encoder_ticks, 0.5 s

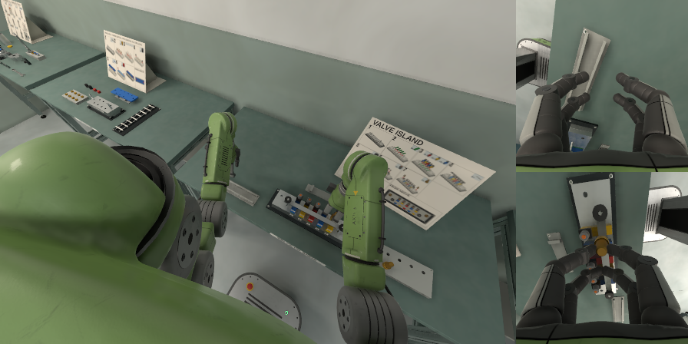R joints -22 -18 78 53 118 150 -35, 458 -48 156, 0 -1 -100, -100 9 0, 11, tips 18 -14 146, 18 14 147, -18 5 144, -18 -6 144. L joints 28 -10 59 61 125 141 -62, 454 394 101, 0 0 -100, 93 36 0, 38, tips 18 27 147, 18 -27 147, -18 -27 147, -18 27 147. Torso joints 798. Base. Camera 95 38 783, 49 29 -82, 52 -86 0
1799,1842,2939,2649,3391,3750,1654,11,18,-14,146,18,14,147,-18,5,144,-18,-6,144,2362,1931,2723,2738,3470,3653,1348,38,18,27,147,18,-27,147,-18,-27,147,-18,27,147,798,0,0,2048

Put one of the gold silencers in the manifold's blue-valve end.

1639,2125,2727,2567,3427,3714,1851,0,18,0,141,18,-5,137,-18,-6,138,-18,6,138,2363,1930,2723,2738,3471,3653,1347,38,18,27,147,18,-27,147,-18,-27,147,-18,26,147,798,0,0,2048
